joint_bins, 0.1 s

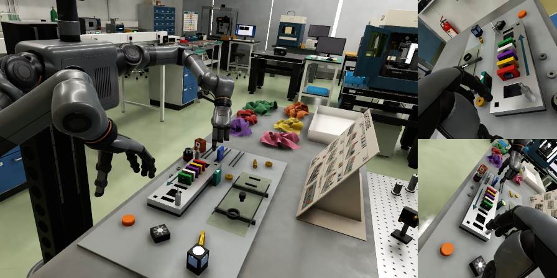R joints 23 57 2 115 99 -99 -41, 485 -264 185, -1 -1 -100, 11 99 -1, 96, tips 17 -13 122, 29 106 123, 6 107 125, -18 107 121. L joints 40 88 -47 124 99 -46 -20, 506 215 101, 0 0 -100, -48 88 0, 36, tips 16 -11 123, 27 -82 125, 6 -44 75, -13 -40 67. Torso joints 654. Base. Camera 888 -691 545, -38 83 -40, 89 44 7

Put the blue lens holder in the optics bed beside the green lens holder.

128 128 128 128 128 128 128 255 128 128 128 128 128 128 128 128 128 128 128 128 127 125 131 118 141 117 102 95 128 128 128 128 128 128 128 128 128 128 128 128 128 128 128 128
